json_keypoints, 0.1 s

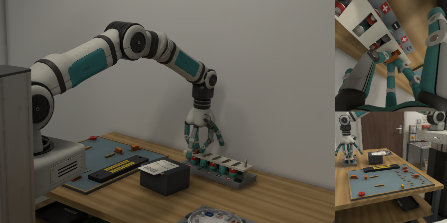R 752 -166 80, 1 2 -100, 23 97 3, 10, tips 0 -13 147, 98 -32 141, 8 11 147, -8 10 147, -97 -32 141. Base. Camera -782 -792 644, 87 43 -26, 45 -89 4
{"arm": {"points": [751.3, -168.7, 199.7, 748.4, -180.5, 79.4, 755.5, -150.9, 80.2], "thumb": [0.0, -13.5, 147.1], "index": [97.7, -31.6, 140.9], "middle": [7.7, 10.6, 147.1], "ring": [-8.0, 10.3, 147.1], "little": [-97.2, -32.0, 140.8]}, "base": [0.0, 0.0, 0.000]}

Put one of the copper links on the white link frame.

{"arm": {"points": [751.4, -168.4, 198.7, 748.9, -179.0, 78.3, 755.4, -151.7, 79.1], "thumb": [0.0, -14.5, 147.1], "index": [97.6, -31.6, 141.0], "middle": [7.7, 9.6, 147.1], "ring": [-7.0, 10.3, 147.1], "little": [-97.4, -32.1, 140.5]}, "base": [0.0, 0.1, 0.000]}
